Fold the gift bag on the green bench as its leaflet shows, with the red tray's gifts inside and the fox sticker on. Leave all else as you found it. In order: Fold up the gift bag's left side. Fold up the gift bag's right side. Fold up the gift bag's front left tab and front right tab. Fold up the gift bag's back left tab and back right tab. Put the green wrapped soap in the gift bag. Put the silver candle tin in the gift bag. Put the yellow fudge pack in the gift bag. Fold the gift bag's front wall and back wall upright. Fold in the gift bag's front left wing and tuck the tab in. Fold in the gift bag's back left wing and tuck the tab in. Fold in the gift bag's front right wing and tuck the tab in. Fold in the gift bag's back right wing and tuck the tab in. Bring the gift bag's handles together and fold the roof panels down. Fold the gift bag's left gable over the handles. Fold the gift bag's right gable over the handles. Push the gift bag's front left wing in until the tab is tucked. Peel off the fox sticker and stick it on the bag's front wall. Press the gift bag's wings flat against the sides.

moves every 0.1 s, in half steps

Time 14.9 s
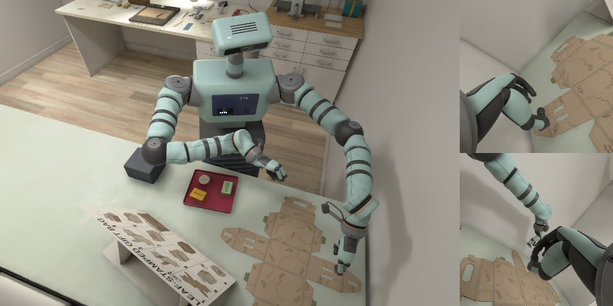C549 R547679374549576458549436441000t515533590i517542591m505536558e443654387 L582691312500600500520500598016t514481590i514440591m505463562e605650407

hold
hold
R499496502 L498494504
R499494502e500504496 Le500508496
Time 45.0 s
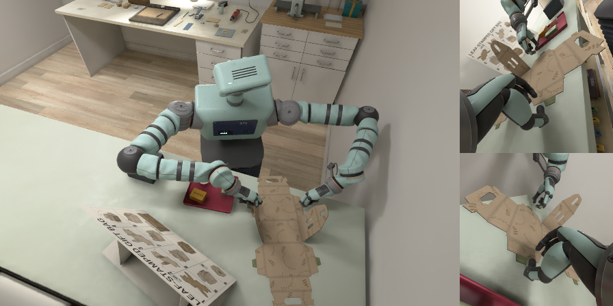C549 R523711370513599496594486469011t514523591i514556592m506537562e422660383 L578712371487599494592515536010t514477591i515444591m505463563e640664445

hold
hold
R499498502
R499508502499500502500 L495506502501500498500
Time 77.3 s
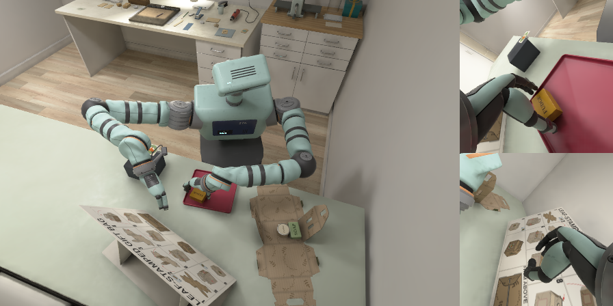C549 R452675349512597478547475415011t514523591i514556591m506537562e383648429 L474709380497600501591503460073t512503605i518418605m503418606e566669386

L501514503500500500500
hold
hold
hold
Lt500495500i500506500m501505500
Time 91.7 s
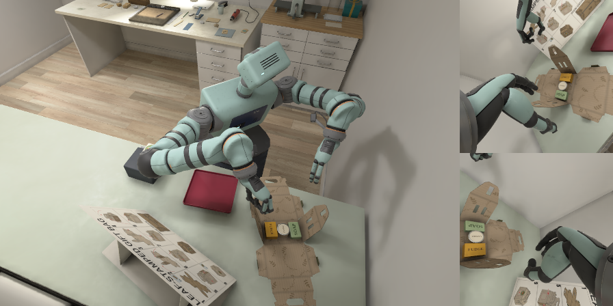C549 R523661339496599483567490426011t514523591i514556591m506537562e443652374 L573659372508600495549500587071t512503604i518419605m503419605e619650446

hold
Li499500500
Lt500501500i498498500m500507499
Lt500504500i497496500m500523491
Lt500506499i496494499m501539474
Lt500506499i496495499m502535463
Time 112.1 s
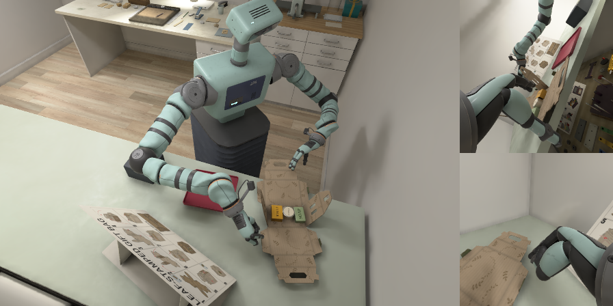C549 R528691327565576499504495400000t518537568i514540605m505537562e432666385 L573701411475584452566551555081t512517600i518411604m503412605e625694509

R512574409503510479500 L457494571494468537500t500494503i500512501m500506500e441562597
R516572415502508481500 L457502551495472531500t500493503i500502499m500505500e427566575
R522568427500508485500 L463518523496480523500t500490503i500502499m500505500
R520552450498506490500 L473520506498488514500t500489502i500501500
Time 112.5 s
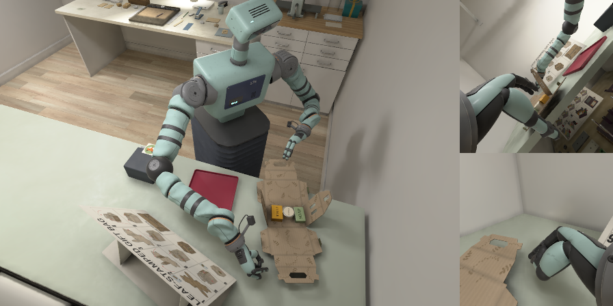C549 R532707309575566497498497400000t518537568i514540605m505537562e445675383 L564702422467575443540566564076t512509603i518421605m504420605e611707526

R512522479498504495500 L488510501
Lt500494500
Lt500496500i500503500m500502500
R499496502 Lt500498500i501500500m500500501
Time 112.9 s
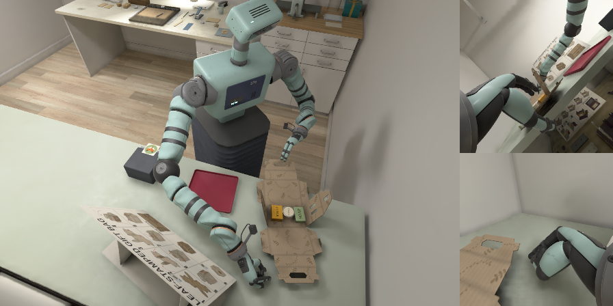C549 R534710306577564495496496400000t518537568i514540605m505537562e448677383 L562703422467574442537567565064t513500604i517423605m504423605e607710527

Li500499500
Lm500499500
hold
R503496503
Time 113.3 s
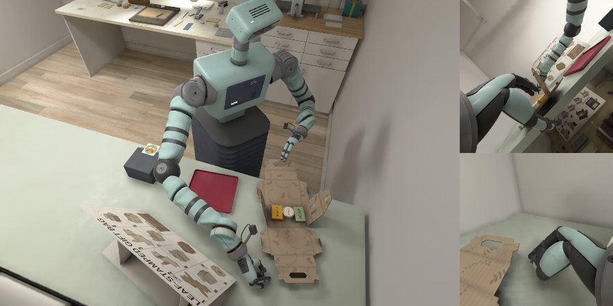C549 R534710305577564495496496400000t518537568i514540605m505537562e448677383 L562703421467574442537567565064t513499604i518422605m504422605e608710527

R513498506 L500496491
R525498507 L499496478
R527498503502500501500 L500496471
R523498502 L500496471
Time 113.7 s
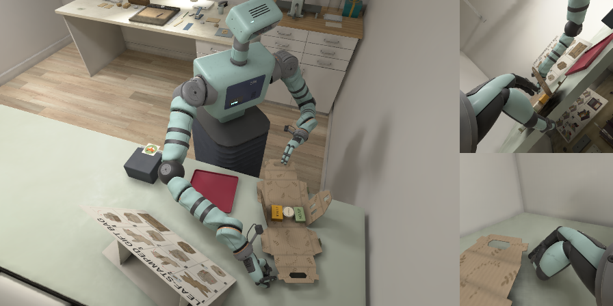C549 R539711306576564495496497400000t518537568i514540605m505537562e452678383 L562703416467574442537567565064t513499604i518422605m504422605e608710522

R523498504 L500496471
R520494505 L499496473
R514482504 L500488485
R506470505 L502478496
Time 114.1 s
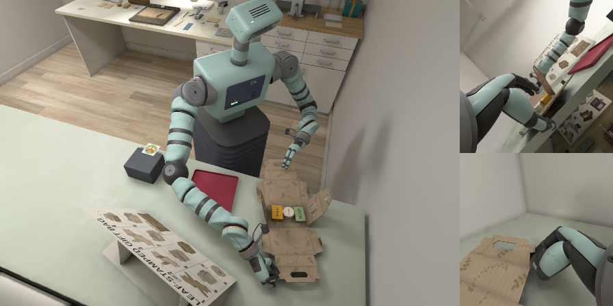C549 R543709306576564495496497400000t518537568i514540605m505537562e456678382 L562702411467575442537567565064t513499604i518422605m504422605e608710516

R503462508500498500500 L501468498
R501456512503496499500 L501460494
R502448516504494500500 L499448487
R501438522506492501500 L498438479e513488447
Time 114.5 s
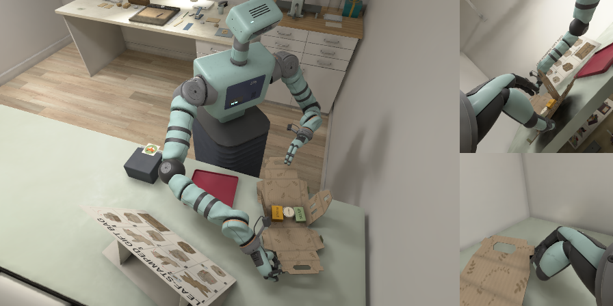C549 R543699309577564499500500400000t518537568i514540605m505537562e453674381 L563692409467575442537567565064t513499604i518422605m504422605e611708510

R501432531508490501500 L498432471e513482436
R503430538509490500500 L499430462e517474429
R503430547509490500500 L500432456e516468424
R504434554509488500500 L499436449e511464422
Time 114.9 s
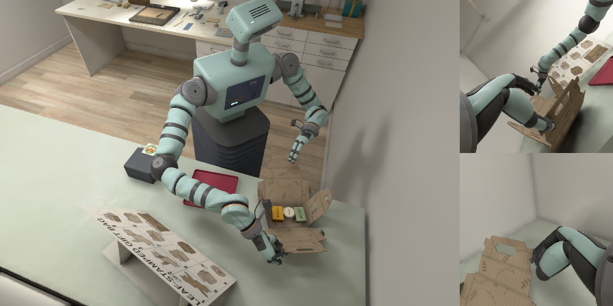C549 R544684318576564509507506400000t518537568i514540605m505537562e448666379 L562678399467575442537567565064t513499604i518422605m504422605e614703494

R504440561509488500500 L500440441e506462424
R499446565509488500500 L499448438
R498454567511488500500 L500456436497500501500
R498464567511488500500 L500464436t500499500
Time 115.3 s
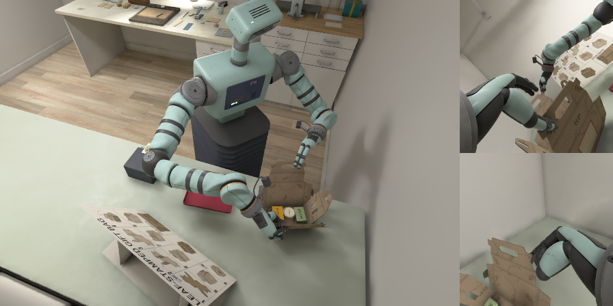C549 R544674332575563520515513402000t518537568i514540605m505537562e443660379 L562667384466574442537567564065t513500604i518422605m504422605e614694478

R499472565507490499500 L501472439
R501478562506492501500 L501480444
R500484559504494500500 L500486447
R500488555 L501490450
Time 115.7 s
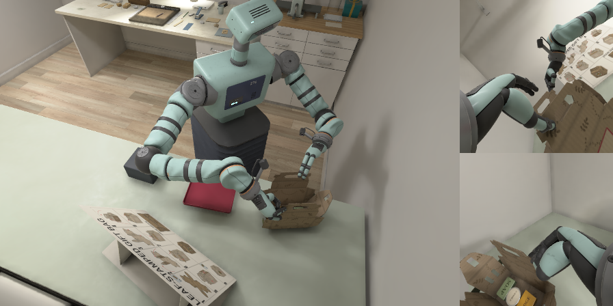C549 R544670345574562526520517403000t518537568i514540605m505537562e438657380 L562664371466574442537567564064t513499604i518422605m504422605e612687467

R500492548 L500494456
R499496541 L500496465503496499500
R499496526 L502500477518486495500t500499501
L504504486533474491500e491464467
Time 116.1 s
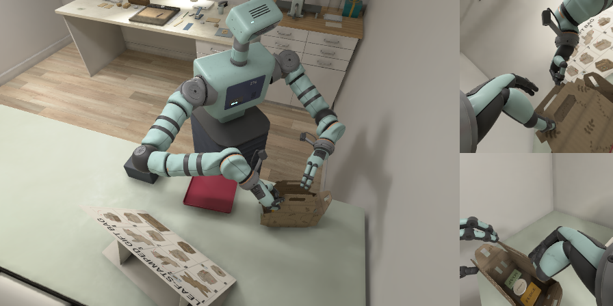C549 R544670352574562526520517403000t518537568i514540605m505537562e436656381 L563664363472581448534559573064t513499605i518422605m504422605e609682461

L504506491540468489500
L504506491541466488500t500499500
R501498503i500499500 L504506491541466488500
L507506490542466488500
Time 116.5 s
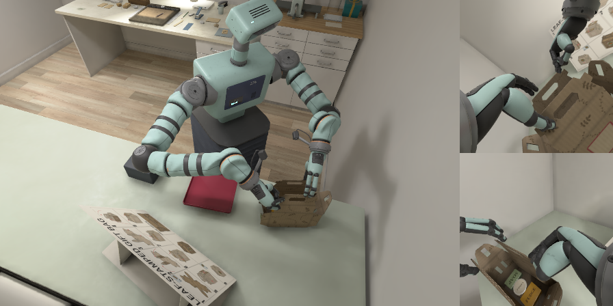C549 R544670352574562526520517404000t518537568i514540605m505537562e436656381 L564667361490595472516530594064t513499605i518422605m504422605e606671452

L507506490542468488500
L506506492538470489500
L503502497523482493500t500499499
hold
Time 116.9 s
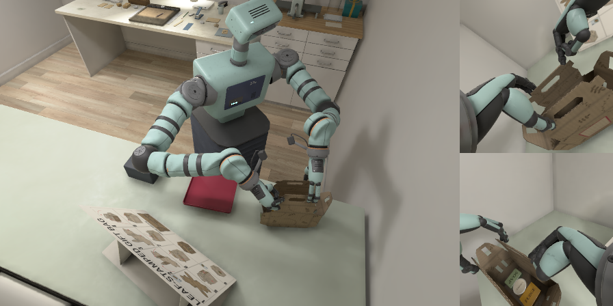C549 R543670352574562526520517404000t518537568i514540604m505537562e436656381 L565669360500600493500507600064t513499604i518422605m504422605e600659444

hold
hold
hold
hold
Ri500501500 L500496504t500500501
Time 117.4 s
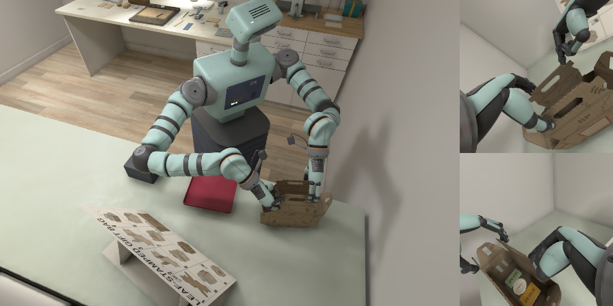C549 R544670352574562526520517404000t518537568i514540604m505537562e436656381 L565669360500600493501507600064t513498604i518422605m504422605e599659444

R501496503
Ri500499500
Ri500502501
hold
Ri500499500
R495494498 Lt500507500i500494500m500494500
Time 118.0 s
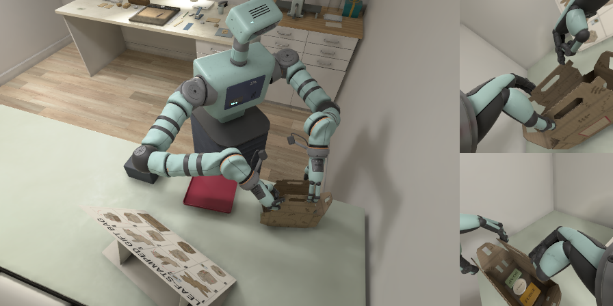C549 R544670352574562526520517404000t518537568i514542605m505537562e436656381 L565669360500600493501507600064t513499605i518422605m504422605e600659444

R482490486 Lt500513498i500489499m500488500
R455496484498502504500 Lt500514497
R424508494494506508500 Lt500508498i500495499
R417530513488514521500 Lt500501500
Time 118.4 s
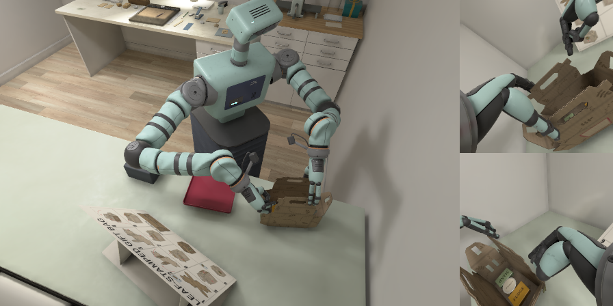C549 R533671349572565524518515403000t518537568i514540605m505537562e428653385 L566669360500600493501507600081t512513602i518411604m503411605e600659444

R437556533483522534500
R478572549480524539500
R524574559480524539500
R539552550483518528500
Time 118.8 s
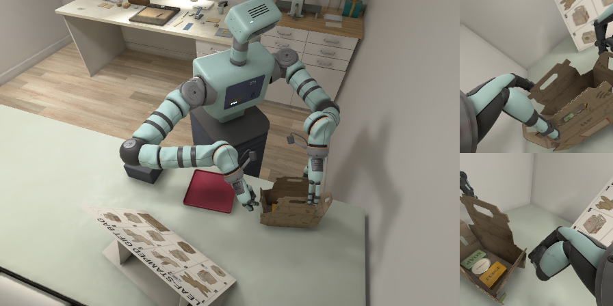C549 R527686357554584502498504400000t518537568i514540605m505537562e429655384 L565669361500600493501507600081t513511603i518410604m503410605e600659445

R523520526 Lt500499500
R505502509498500504500
R498496505 L496494505
hold
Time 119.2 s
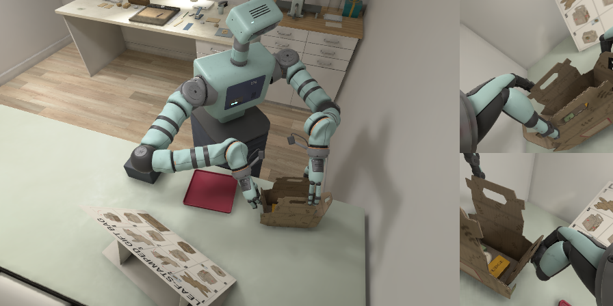C549 R529689360550587497495500400000t518537568i514540605m505537562e434657382 L565669360500600493501507600081t513511603i518411604m503410605e600659444

hold
hold
R505498502 L505498504
R505498504
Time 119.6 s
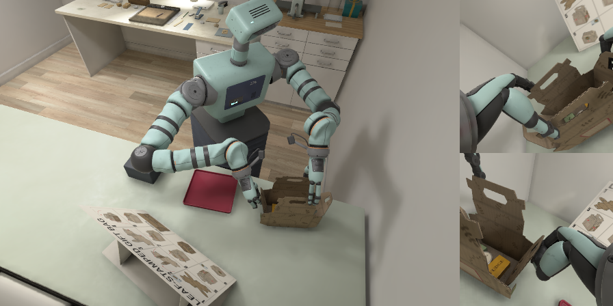C549 R530690360550587498495500400000t518537568i514540605m505537562e435658382 L566669360500600493501507600081t513511603i518411604m503410605e600659445

hold
hold
hold
Rt500500502i499504501m500500501
Rt498496517i498522503m500503509
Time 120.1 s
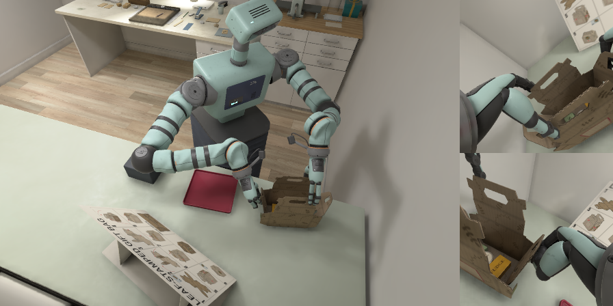C549 R530690360550587498495500400000t518537569i514542605m505537563e435658382 L566669360500600493501507600081t513511603i518411604m503410605e600659445

R501496503t497478533i499547499m499523530
Rt496453530i501558488m498555532
Rt495437507i504548483m498568518
Rt498450491i503527485m500550501
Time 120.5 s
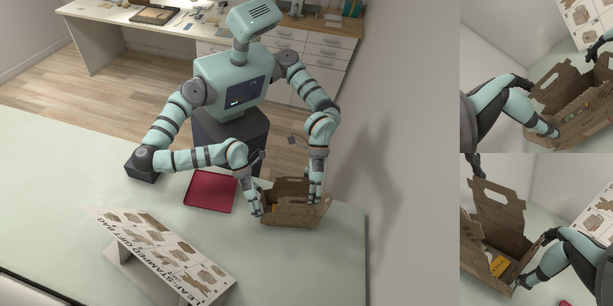C549 R530690360550587498495500400081t513486601i515602595m503594598e435658382 L566669360500600493501507600081t513511603i518411604m503410605e600659445

Rt497473487i504513491m501524494
Rt501490492m501510495 Li500501500
Rt501497496m500506497
R509498504500502500500t501500500i500499501m500502500
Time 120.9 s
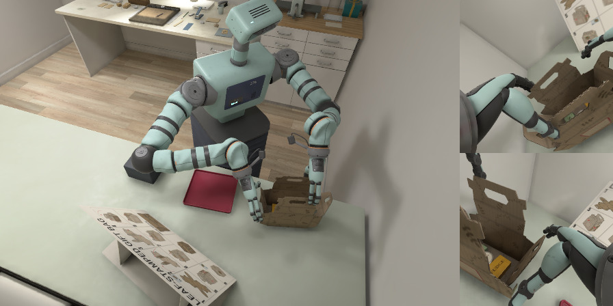C549 R530690360550587497495500400081t513470590i518610590m503610591e435658382 L566669360500600493501507600081t513511603i518412604m503410605e600659445

R524502506499504502500t500504503i500497503m500498502 Li500499500
R534504507499504502500t500501501i500499501m500501500
R538506508499506502500t500503502i500497501m500499500
R538504508499506502500t500499500i500499501m500499501
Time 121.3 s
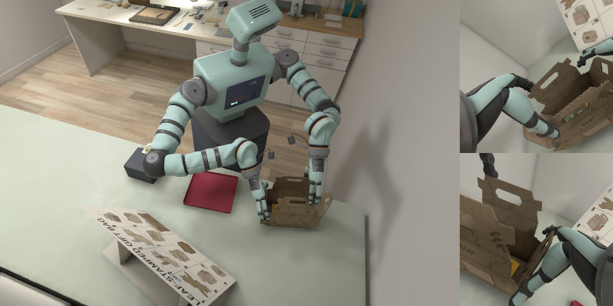C549 R538691361549587495491500400081t513472592i518607592m503609592e443661379 L566669360500600493501507600081t513511603i518410604m503410605e600659445

R536504507499506502500t500501501i500497502m500498501
R527502508t500503502i500496503m500498501 Li500501500
R513500506t500499499i500501500m500500501
Ri500502499 Li500501500
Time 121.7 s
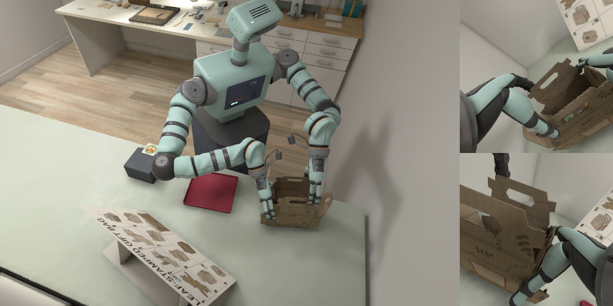C549 R542692362548588494489500401081t512473592i518606593m503608593e450663378 L566669360500600493501507600081t513511603i518411604m503410605e600659445

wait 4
R499496502
Rm500500499
R498498504
hold
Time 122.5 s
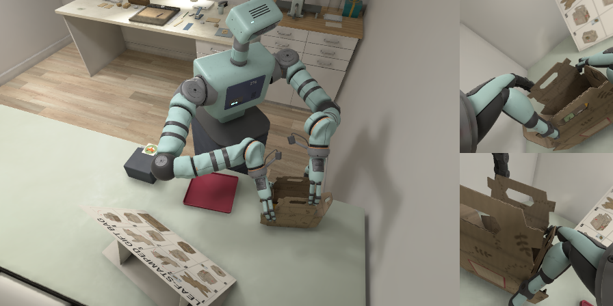C549 R542692362548588494489500401081t513471591i518607592m503608593e450663378 L566669360500600493501507600081t513511603i518411604m503410605e600659445

hold
R501496503t500502502i500496503m500497502 Li500499500
Rt500508506i500491507m500492507 Lt500506497i500494497m500494497
Rt500512508i500487509m500488509 Lt500507496i500493496m500493496
Rt500508506i500486509m500488508 Lt500506497
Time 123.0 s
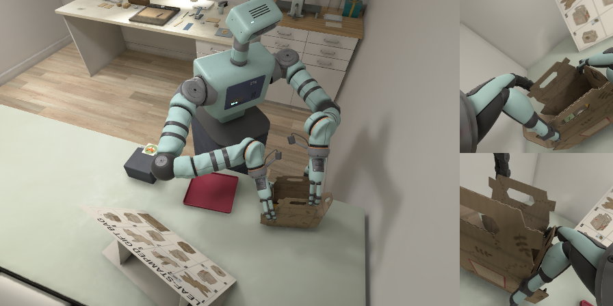C549 R542692362548588494489500401081t512477596i518600598m504601599e450663378 L566669360500600493501507600081t513515601i518407602m503406603e600659445

Rt501495497i500493504m500487506
Rt500492494i500502498m500487504
Ri500503497m500488502
Rt500504501i500494502m500502499
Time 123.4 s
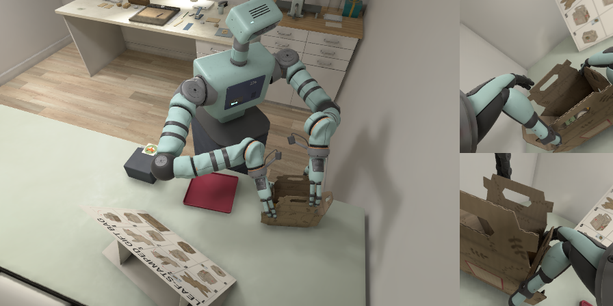C549 R542692362548588494489500401081t513472593i518595602m504586605e450663378 L566669360500600493501507600081t513518599i518404600m503403601e600659445

Rt500512507i500489504m500504499
Rt500519510i500486505m500501500
Rt500518508
Rt500517505i500487502m500492502
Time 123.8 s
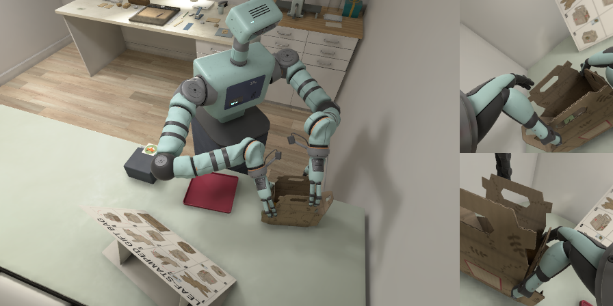C549 R542692362548588494489500401081t512484600i518586605m504587605e450663378 L566669360500600493501507600081t513518599i518404600m503403601e600659445

Rt501517504i499485501m500491501 L505496502
L523494502
Rt500513503i499486501 L542492499
Rt498512502 L553494500501502503500
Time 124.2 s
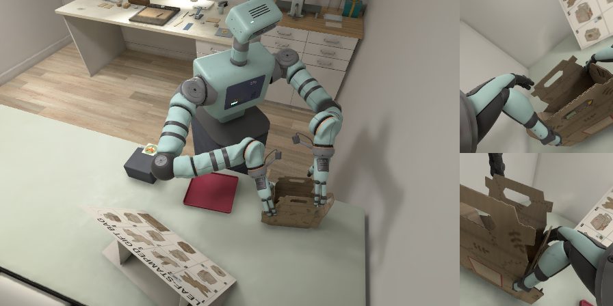C549 R542692362548588495489500401081t515490603i517584605m504584605e450663378 L571668360500600493501507600081t513518599i518404600m503403601e602659446

L560502498501504507500
Rt497510501i500485502m500493500 L571526492503510517500
Rt497505501i500487503m500493501 L578556482506512527500
Rt496502500i500489502m500494501 L563574467508504530500
